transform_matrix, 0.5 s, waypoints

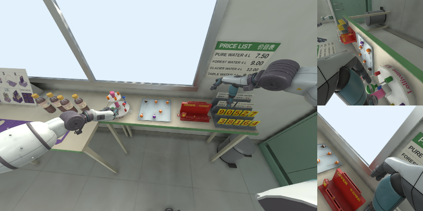R 569 -438 265, 10 2 -99, 98 15 10, 119, tips 21 -14 152, 30 130 154, 6 130 154. L 704 239 107, 90 -8 -43, 18 97 19, 21, tips 21 -30 153, 22 -87 155, 9 -54 89. Base. Camera 174 -12 678, 67 -10 -74, -15 -99 0
right matrix: -0.147 0.984 0.100 0.569 0.989 0.146 0.015 -0.438 0.000 0.101 -0.995 0.265; gripper: 0.119; thumb: 0.021 -0.014 0.152; index: 0.030 0.130 0.154; middle: 0.006 0.130 0.154
left matrix: -0.403 0.176 0.898 0.704 0.250 0.965 -0.077 0.239 -0.880 0.194 -0.433 0.107; gripper: 0.021; thumb: 0.021 -0.030 0.153; index: 0.022 -0.087 0.155; middle: 0.009 -0.054 0.089
base: 0.000 0.000 0.000

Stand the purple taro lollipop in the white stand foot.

right middle: 0.006 0.130 0.155
left matrix: -0.354 0.252 0.901 0.665 0.374 0.921 -0.111 0.246 -0.857 0.298 -0.420 0.101; thumb: 0.021 -0.029 0.153; middle: 0.009 -0.055 0.091
